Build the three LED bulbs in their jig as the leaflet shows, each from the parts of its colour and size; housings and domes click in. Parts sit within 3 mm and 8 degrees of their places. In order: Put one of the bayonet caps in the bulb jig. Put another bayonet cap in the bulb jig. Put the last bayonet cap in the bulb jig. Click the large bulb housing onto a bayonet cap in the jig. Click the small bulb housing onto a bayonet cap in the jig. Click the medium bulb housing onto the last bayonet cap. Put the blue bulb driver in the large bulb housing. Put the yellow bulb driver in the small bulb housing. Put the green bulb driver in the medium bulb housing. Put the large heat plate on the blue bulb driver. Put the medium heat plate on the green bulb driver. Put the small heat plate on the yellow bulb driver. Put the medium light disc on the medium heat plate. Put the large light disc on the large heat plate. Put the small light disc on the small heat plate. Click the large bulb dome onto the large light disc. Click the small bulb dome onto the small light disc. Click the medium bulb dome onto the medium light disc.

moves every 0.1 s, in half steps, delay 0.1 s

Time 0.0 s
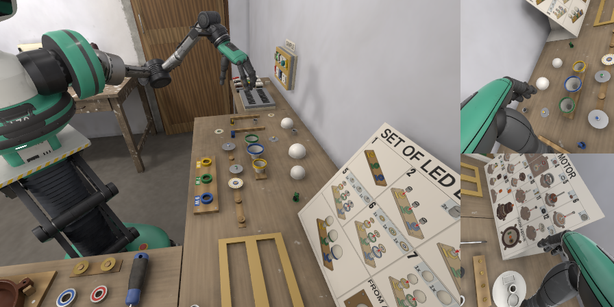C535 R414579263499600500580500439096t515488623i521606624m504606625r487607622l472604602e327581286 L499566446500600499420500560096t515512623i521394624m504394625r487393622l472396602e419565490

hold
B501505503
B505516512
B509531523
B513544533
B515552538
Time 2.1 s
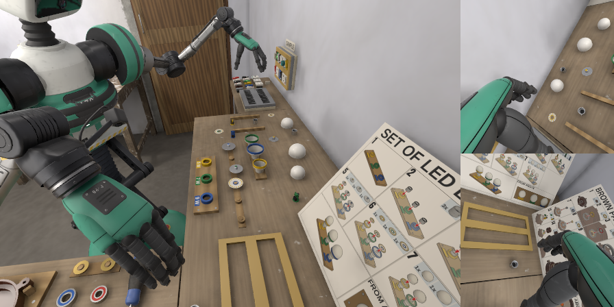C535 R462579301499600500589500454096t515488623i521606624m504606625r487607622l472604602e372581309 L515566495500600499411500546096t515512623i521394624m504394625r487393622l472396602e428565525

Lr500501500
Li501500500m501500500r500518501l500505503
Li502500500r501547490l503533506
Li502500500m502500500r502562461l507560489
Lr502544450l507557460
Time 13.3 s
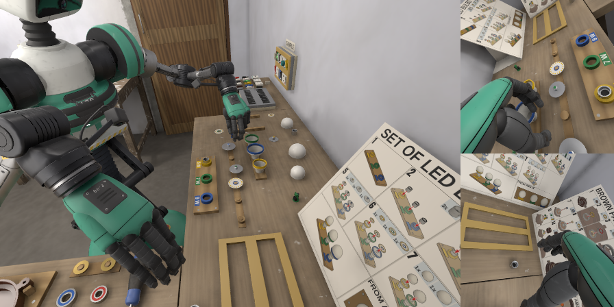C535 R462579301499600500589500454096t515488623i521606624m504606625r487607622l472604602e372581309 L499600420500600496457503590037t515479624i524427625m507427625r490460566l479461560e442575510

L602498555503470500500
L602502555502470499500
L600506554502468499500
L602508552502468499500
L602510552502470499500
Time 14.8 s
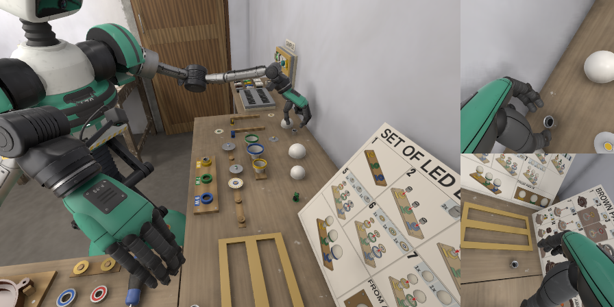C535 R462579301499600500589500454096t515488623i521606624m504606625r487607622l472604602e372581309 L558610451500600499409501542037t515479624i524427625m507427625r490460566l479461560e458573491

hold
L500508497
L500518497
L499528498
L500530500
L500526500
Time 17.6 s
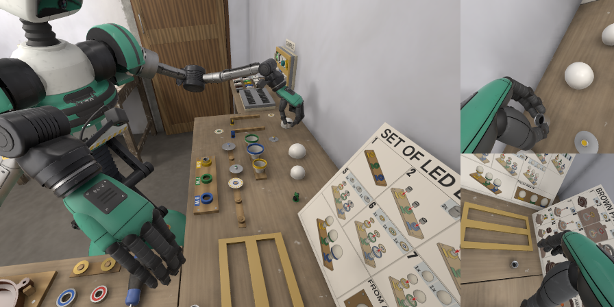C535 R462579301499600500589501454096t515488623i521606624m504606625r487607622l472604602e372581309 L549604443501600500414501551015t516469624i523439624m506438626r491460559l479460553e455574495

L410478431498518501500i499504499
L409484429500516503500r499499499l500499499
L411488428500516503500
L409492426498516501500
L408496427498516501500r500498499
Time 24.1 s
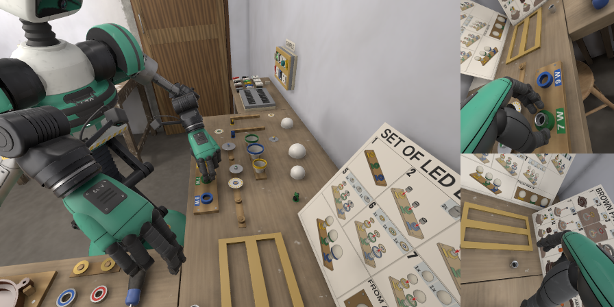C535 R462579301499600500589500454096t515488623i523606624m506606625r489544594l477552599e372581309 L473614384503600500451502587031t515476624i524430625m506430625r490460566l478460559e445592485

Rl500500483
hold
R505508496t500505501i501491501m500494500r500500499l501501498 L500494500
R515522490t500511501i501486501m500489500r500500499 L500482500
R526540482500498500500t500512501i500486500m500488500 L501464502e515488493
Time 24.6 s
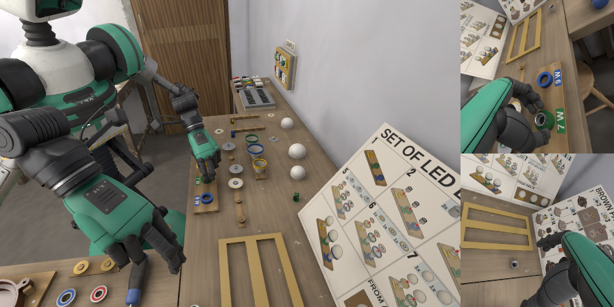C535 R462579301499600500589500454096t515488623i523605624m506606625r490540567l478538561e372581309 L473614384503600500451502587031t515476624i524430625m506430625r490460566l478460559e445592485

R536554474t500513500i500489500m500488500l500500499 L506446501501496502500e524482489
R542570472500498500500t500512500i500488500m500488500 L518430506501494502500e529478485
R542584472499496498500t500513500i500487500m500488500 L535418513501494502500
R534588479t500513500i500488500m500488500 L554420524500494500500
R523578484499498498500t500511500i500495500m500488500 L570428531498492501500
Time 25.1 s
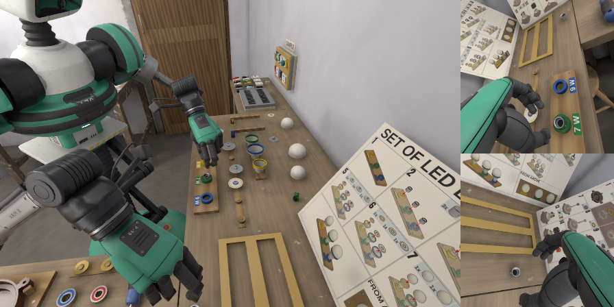C535 R471595294499600500590501456059t515509624i524581625m506585625r490540566l479539560e374583311 L476599385503600500448501586031t515476624i524430625m506430625r490460566l478460559e451587482

R514562492t500504500i500496500m500495500 L582442537500492503500
R506544495499498498500t500502500m500495500 L589456539501494502500
R503528498t500499500i500499500m500499500 L592466540500494500500
Rt500508499i500496500m500495499r500500499l500500499 L595474540500492500500
Rt500502500i500499500m500499500r500500499l501500500 L596482542500492500500
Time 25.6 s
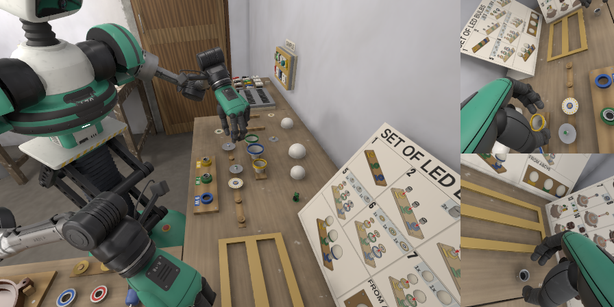C535 R475610292499600500591501458040t515518624i524573625m506574625r490540566l479539560e373586314 L498585395501600500443501582031t515476624i524430625m506430625r490460566l478460559e458579483

Rt500506499i500497499m500497499l501500500 L596490542500494500500
Rt500499500i500502500m500501500r500500501l500500501 L597496543500494500500
L596502542500494500500
L589506539500492500500
L576512532500492500500
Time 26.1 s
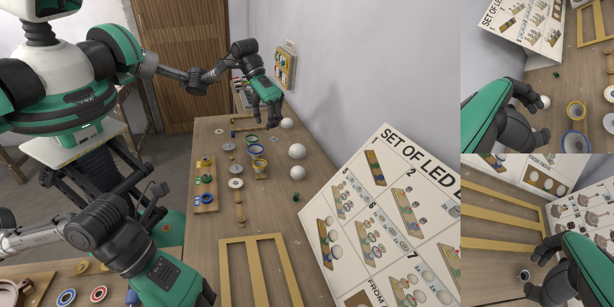C535 R475610292500600500590500457035t515522624i524572625m506572625r490540566l479539560e373586314 L523582405500600500438500579031t515476624i524430625m506430625r490460566l478460559e462573482

L557514524502494499500
L538514516502496499500
L520510510499496498500
hold
hold
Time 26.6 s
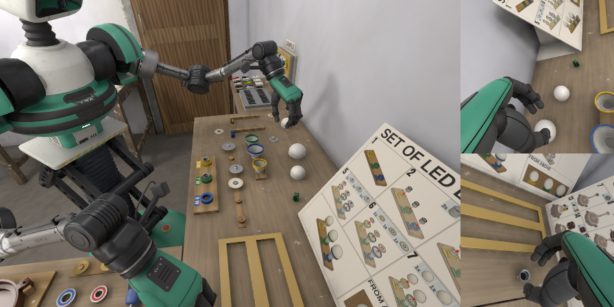C535 R475611292500600500590500457036t515521624i524573625m506572625r490540566l478539560e373586314 L537585411499600500435499576031t515476624i524430625m506430625r490460566l478460559e464571479

L500498500502500499500
hold
L499500498
R500506500
R498514501
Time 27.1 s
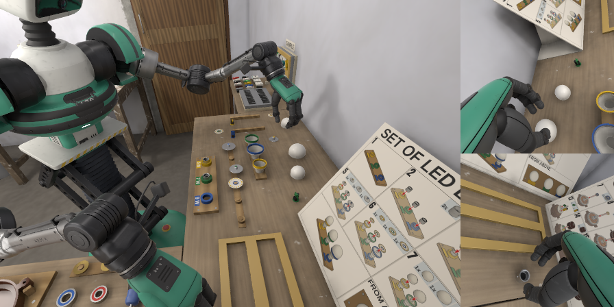C535 R475610292500600500590500457036t515521624i524573625m506572625r490540566l478539560e373586314 L537586411500600501434499575031t515476624i524430625m506430625r490460566l478460559e463571480

R498524501
R500532503502500499500
R500532503
R500522500
R500512500
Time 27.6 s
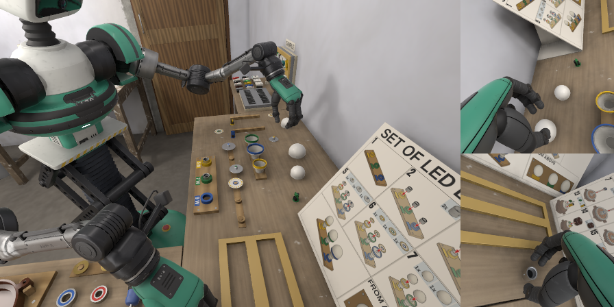C535 R475616292500600500590500457036t515521624i524573625m506572625r490540566l478539560e372588315 L537586411500600501434499575031t515476624i524430625m506430625r490460566l478460559e463571480

hold
hold
hold
Rt500505500i500495500m500495500
Rt500510500i500489500m500490500
Rt500511500i500488500m500489500
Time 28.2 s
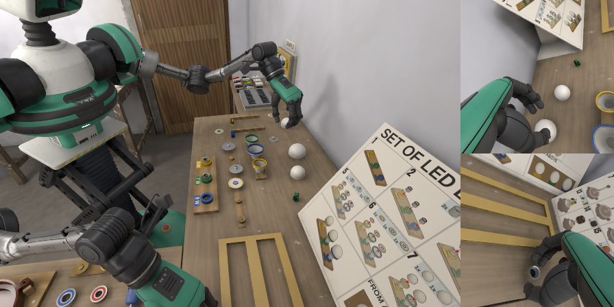C535 R475618292500600500590500457031t515524624i524570625m506570625r490540566l478539560e372589316 L537586411500600501434499575031t515476624i524430625m506430625r490460566l478460559e463571480

Rt500502500i500499500m500499500r500500499l500500499
Rt500507499i499497499m500497499r500500498l501501498
Rt501511497i499495498m500495498r500500497l501500497
R500492500t501513496i499493498m500493498r500500497l501500497
R500482500t501512496i499494498r500500497l501500497
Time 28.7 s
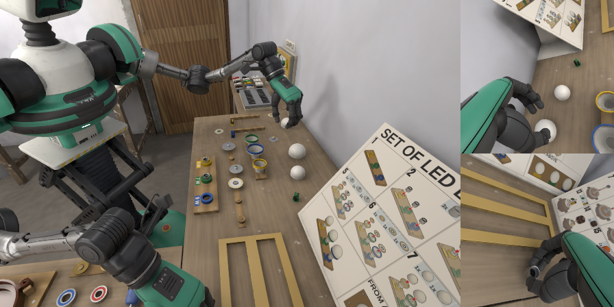C535 R475618292500600500590500457016t515532624i523563625m506563625r490540564l479539558e372589316 L537586411500600501434499575031t515476624i524430625m506430625r490460566l478460559e463571480

R499468508500496500500m500494498r500500497
R498456524500490500500r500500497l500500498
R498452550500486500500r500500497l500500498
R500456578500484500500l500500498
R499466600501484502500r500501497l500501498
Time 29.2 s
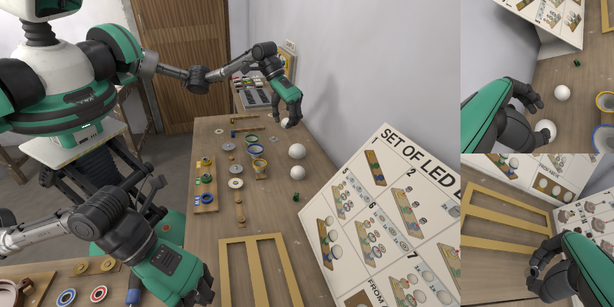C535 R475610297500600500593500463014t516533623i523562625m506563625r490540560l479539554e372588315 L537586411500600501434499575031t515476624i524430625m506430625r490460566l478460559e463571480

R498476608501484502500
R499484610500484500500
R499490610500484500500m500493497r499501499l500501499
R498494611501486502500
R498500611501486502500
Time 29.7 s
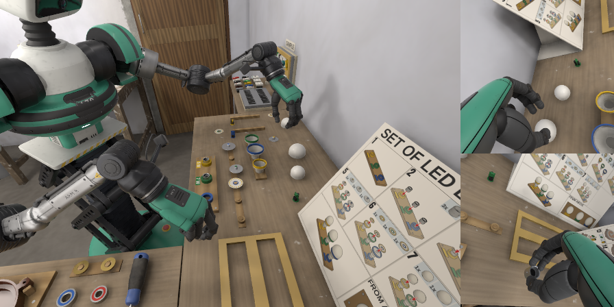C535 R475604327500600500597500478014t516533623i523562625m506563625r490541557l478541552e375591319 L537586411500600501434499575031t515476624i524430625m506430625r490460566l478460559e463571480

R499504610500484500500r500502499l500501499
R499508610500484500500
R499510600500484500500
R500512584501484502500
R500514561501486502500
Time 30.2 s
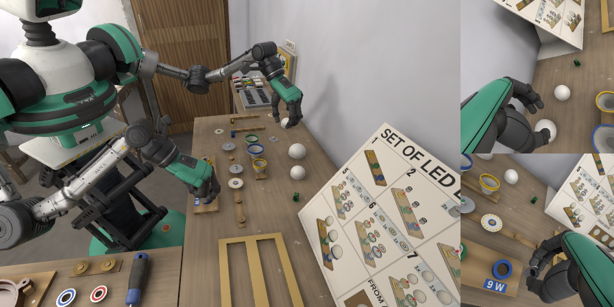C535 R475606355500600500600500491014t516533623i523562625m506563625r490543556l478542551e380594328 L537586411500600501434499575031t515476624i524430625m506430625r490460566l478460559e463571480

R499514541500490500500
R498510524500494500500
hold
R498502501502498499500
R499500498
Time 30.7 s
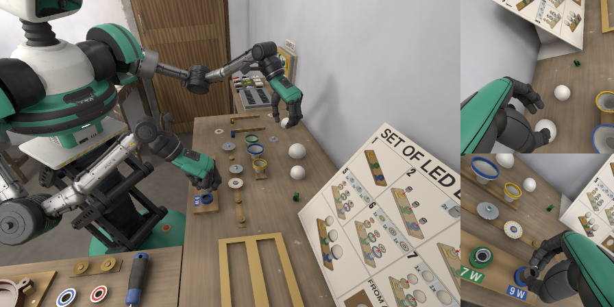C535 R475608363499600500600501498014t516533623i523562625m506563625r490543556l478542551e381596331 L537586411500600501434499575031t515476624i524430625m506430625r490460566l478460559e463571480

R500500500500500500500
R500502500
R500506497
R500510497501500502500t500511497
R499510498
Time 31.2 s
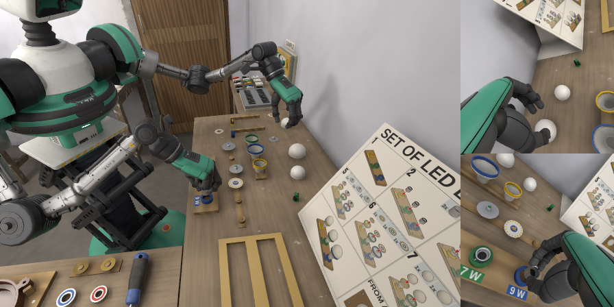C535 R475610363499600500600501498014t516533623i523562625m506563625r490543556l478542551e381596331 L537586411500600501434499575031t515476624i524430625m506430625r490460566l478460559e463571480

R500510500
R500510500
R500510500
R500510500
R500510500
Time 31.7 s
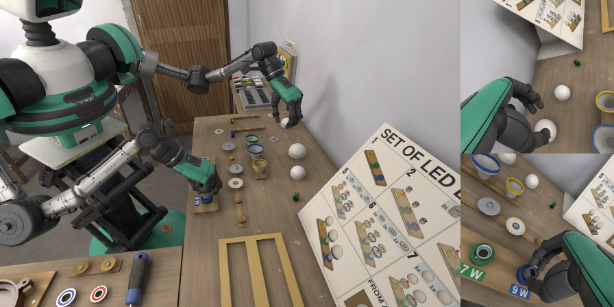C535 R475612363499600501600502498015t515533624i523562625m506563625r490543556l478542551e380597331 L537586411500600501434499575031t515476624i524430625m506430625r490460566l478460559e463571480

R500510500
R500510500
R500510500e495498494
R497508500
hold
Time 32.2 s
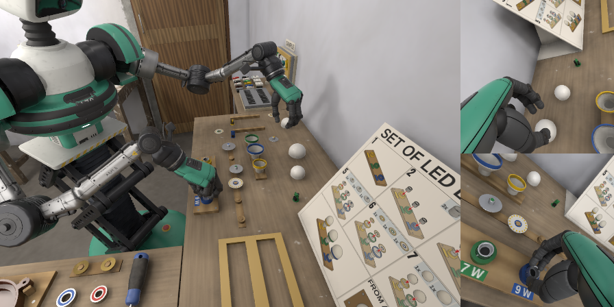C535 R475615363499600501600501498015t515533624i523562625m506562625r490543556l478542551e379597331 L537586411500600501434499575031t515476624i524430625m506430625r490460566l478460559e463571480

hold
R500500500
hold
Rt500506499i500497500m500496499
Rt500501500i500499500m500499500
Rt500499500i500501500m500501500
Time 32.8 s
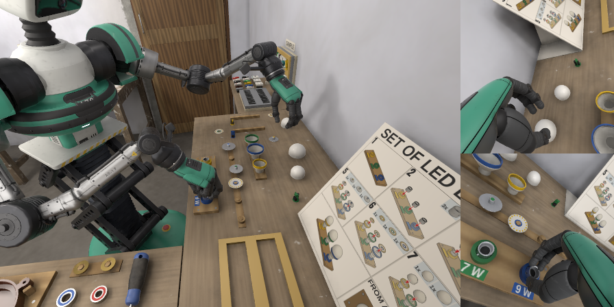C535 R475615363499600501600501498015t515532624i523562625m506562625r490543556l478542551e379597331 L537586411500600501434499575031t515476624i524430625m506430625r490460566l478460559e463571480

Rt500499500i500502500m500502500
Rt500499500i500503500m500503500
Rt500498500i500504500m500503500
Rt500494500i500507500m500506500r500499502l500499501
Rt500494500i500508501m500506501r500498506l501498505
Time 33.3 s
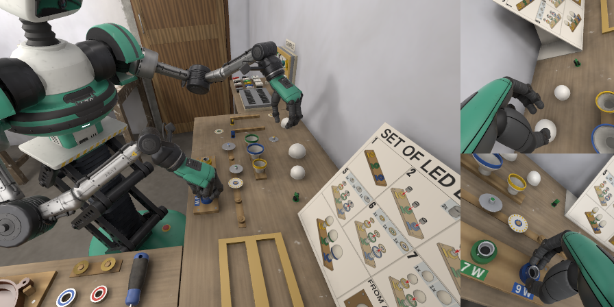C535 R475615363499600501600501498021t515529624i523565625m506566625r490543556l478542551e379597331 L537586411500600501434499575031t515476624i524430625m506430625r490460566l478460559e463571480

Ri500505501r500499504l500498504
Rt500498500i500501500m500504501r500497504l501498504
Ri500499500m500501500r500498504l501498503
Rt500499500m500499500l501499503
hold
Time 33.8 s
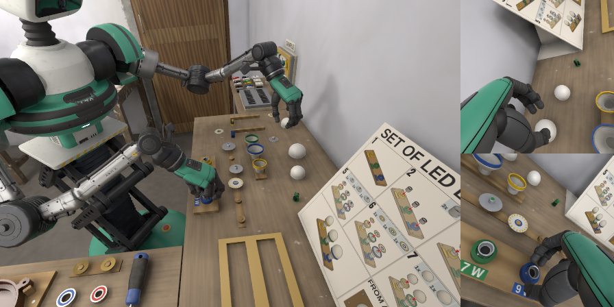C535 R475616363499600500600501498032t515524624i524571625m506572625r490539563l479538557e379597331 L537586411500600501434499575031t515476624i524430625m506430625r490460566l478460559e463571480

Rr500501502l500500501
Rl500500501
R500494500 L494502499500498500500t500506500i500494500m500494500
R500482500l500501501 L480508500500496500500t500512500i500488500m500488500
R499464498 L464514500499492498500t500517500i500484500m500484500
R498446497 L450520501497488500500t500517500i500483500m500483500
R493430488 L438528502498486501500t500512500
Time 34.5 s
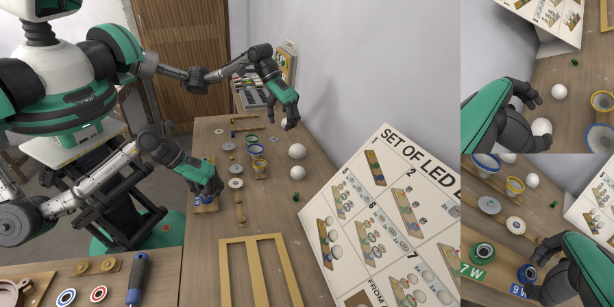C535 R475612362499600500600501498032t515523624i524571625m506570625r490540566l478539559e380596330 L533587411500600500432500573053t515487624i524419625m506419625r490460566l478460559e461573482

R485416471499500498500 L432536500498486501500
R476414453 L436540499500486500500
R467424435 L449540499500486500500
R460438422 L464536500498488501500
R456452415 L478530502500490503500
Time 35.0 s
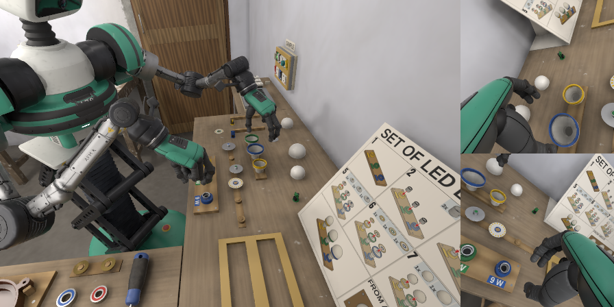C535 R470592353500600500600500498032t515523624i524571625m506570625r490540566l478539559e382591324 L518597411501600499423501564076t515499624i524408625m506408625r490460566l478460559e453580492

R454464409 L488520501501494502500
R452472406
R453480404 L499502498500500500500
R453488404500500500500
R452494403
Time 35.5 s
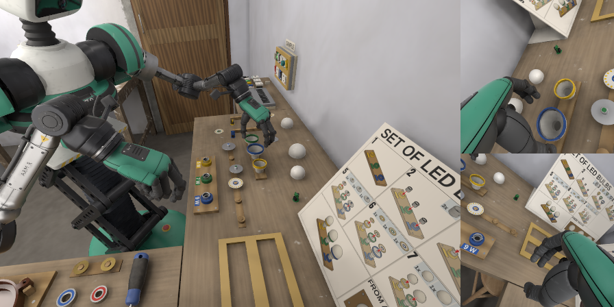C535 R458583330500600500600500498032t515523624i524571625m506570625r490540566l478539559e371587314 L515601411500600499420501560076t515499624i524408625m506408625r490460566l478460559e451582493

R451500404
R453506410
R461512424
R470514442
R481514459
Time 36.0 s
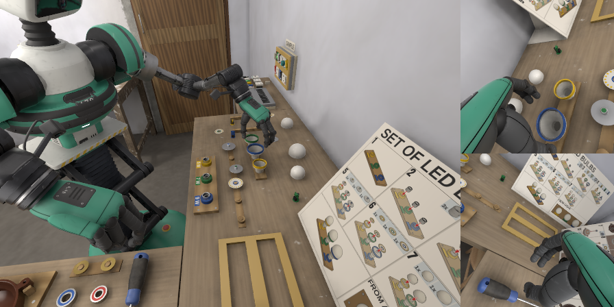C535 R446583306500600500600500499032t515523624i524571625m506570625r490540566l478539559e355585308 L515601411500600499420501560076t515499624i524408625m506408625r490460566l478460559e451582493

R489512476
hold
hold
hold
R500500500499500498500
hold
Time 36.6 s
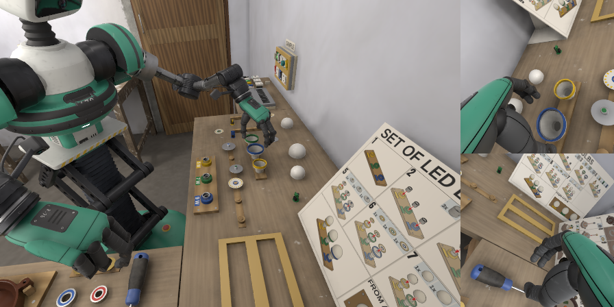C535 R443586300500600500600500499032t515523624i524571625m506570625r490540566l478539559e352585308 L515601411500600499420501560076t515499624i524408625m506408625r490460566l478460559e451582493

L498508501
R498498501 L498520501
L500530500
L500532500
L500528500
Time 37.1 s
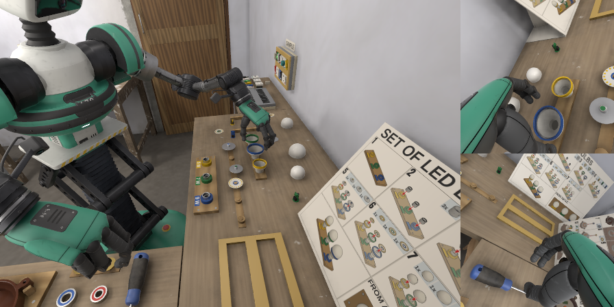C535 R443586300501600500600499499032t515523624i524571625m506570625r490540566l478539559e351585308 L515605411500600499420501560076t515499624i524408625m506408625r490460566l478460559e450583494

L500518500
L499510498
hold
hold
hold
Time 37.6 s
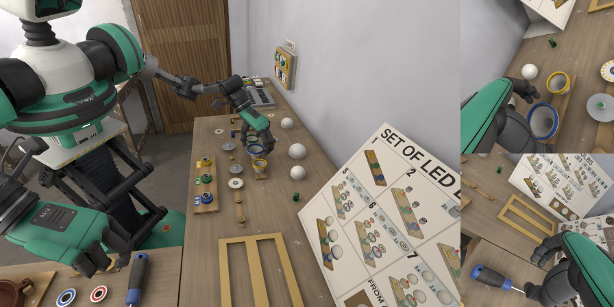C535 R443586300501600500600499499032t515523624i524571625m506570625r490540566l478539559e351585308 L515609411500600499420501560076t515499624i524408625m506408625r490460566l478460559e448584494

Lt500493500i500507500m500505500
hold
Lt500494500i500507500m500505500
Lt500494500i500506500m500505500
Lt500495500i500506500m500505500
Lt500495500i500506500m500505500
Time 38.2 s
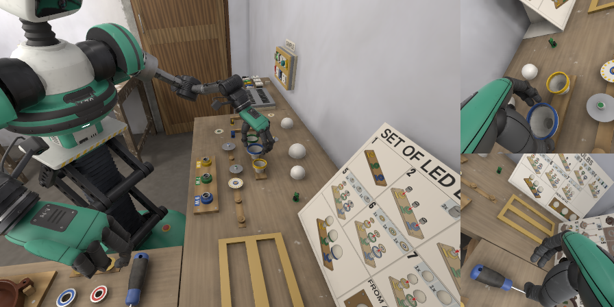C535 R443586300501600500600499499032t515523624i524571625m506570625r490540566l478539559e351585308 L515609411500600499420501560061t515491624i524416625m506414625r490460566l478460559e448584494

Lt500496500i500505500m500505500
Lt500501500i500500501m500505500
Lm500505500
Lt501485499i499507500m500505499r500500499
Lt502467494i499516498m500512497r500500497l501500498
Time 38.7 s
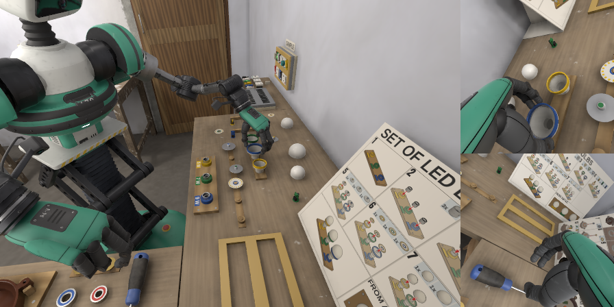C535 R443586300501600500600499499032t515523624i524571625m506570625r490540566l478539559e351585308 L515609411500600499420501560055t515490624i524419626m506420625r490460566l478460559e448584494

Lt504454486i498522495m500519494
L498494501i498522495m500521494r500500497l501499497
L498484501t504456485i498524494m500523493r500500497
L499470498500502500500l500500498
L493456491500508500500r500500497l500500498
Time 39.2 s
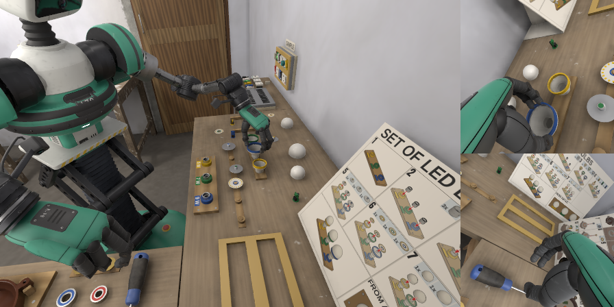C535 R443586300501600500600499499032t515523624i524571625m506570625r490540566l478539559e351585308 L514607411500600498420501560050t515486624i525421626m506420625r490460561l479460556e449584494

L480448475500514500500
L463450453500516500500r500499497l500499498
L448460434500516500500
L439472426500514500500l500499498
L437482422500514500500r499499498l500499498
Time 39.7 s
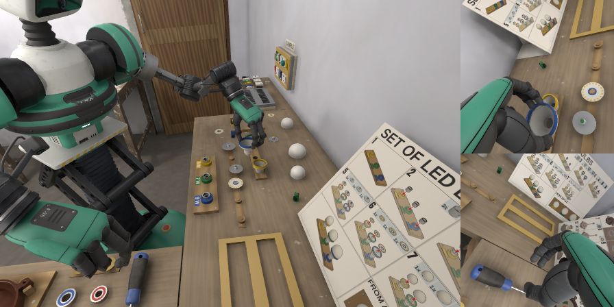C535 R443586300500600500600500499032t515523624i524571625m506570625r490540566l478539559e351585308 L507597402500600499427501569050t515486624i525422626m507420625r490459558l478459553e453582489

L437488422498516501500
L437492422498516501500
L437496422498516501500t505456485r500498499
L436502421500516500500
L437506422500516500500
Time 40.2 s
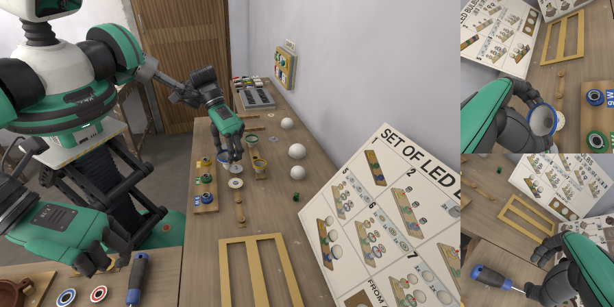C535 R443586300500600500600500499032t515523624i524571625m506570625r490540566l478539559e351585308 L489594380500600498438501579050t515486624i525422626m507420625r490457556l478458551e455585475

L442508429497514500500
L450512440497514500500
L463514456500514500500
L475512468500512500500
L486508483498508501500
